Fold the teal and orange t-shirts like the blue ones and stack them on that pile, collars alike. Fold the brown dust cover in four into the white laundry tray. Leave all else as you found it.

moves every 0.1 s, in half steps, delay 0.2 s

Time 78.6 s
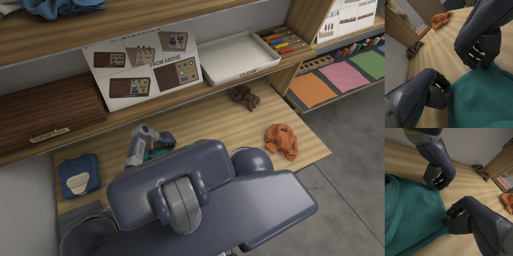C556 R476756365493600503542500591001t517542624i521560626m503557626r487550622l473551609e539718308 L463757391500600500405500469001t516454620i519437626m504439626r488445621l473444609e435700311

R494492495498496499500 L491496496503498495500m501514494
R488480492500494500500 L486486496502498490500
R484466492499492502500 L485476495504498486500l500501500
R482458492499490502500 L481466493506498483500
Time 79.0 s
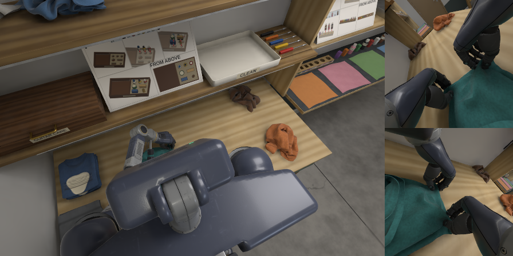C556 R475755365494600503541500591001t517542624i522560626m503557626r487550622l473551609e539718308 L463756391502600501405502469001t517454620i521437626m504439626r488446622l473444609e434701310

R481456489500490500500 L482462492507498481500
R479454488500490500500 L480462491507498481500r500501500
R479454488499488502500 L477462492507498479500
R477456487502488501500 L478462490507498479500
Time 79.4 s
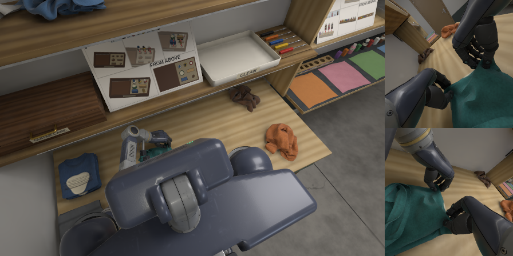C556 R470746364493600502534500594001t518542624i522560626m503557626r487550622l473551609e537718310 L459749390516599506407517468001t517454620i521437626m505439626r488446622l473445609e432703307

R476456485504486500500 L478462490507496479500
R473454481506484501500 L477462487507494481500
R472456479509484500500r500499500 L476462485508492482500
R471456476509484500500 L476462485508492482500
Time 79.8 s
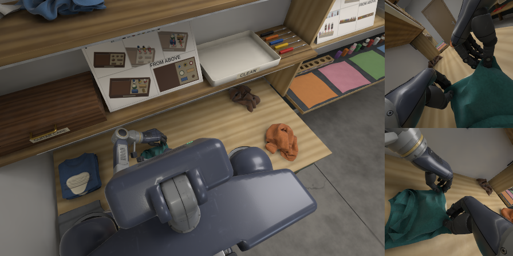C556 R466737361492600503525499597001t518542624i522560627m503557626r487550622l473551609e533717314 L455741389529595511411531467001t517454620i521438626m505439626r488447622l473445609e430705303

R474456475506484501500 L474462484508492482500
R476458476506484501500 L473462483508490482500
R479460475507484499500i498475489 L472464480508490484500
R482462476509484500500 L472462480508490484500
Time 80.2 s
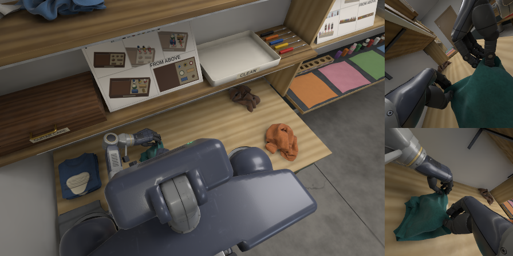C556 R459726356491599509512492599000t519543624i522561627m503557626r487549622l473551609e529717316 L449732385542588520419547464001t517454620i521438626m505439626r488447622l473445609e430708298

R486464478508484502500 L472462480508490482500
R489466480508484502500 L473464481508490482500
R493468481510484502500 L474466479508490482500
R495470482510486502500 L476468480507486485500
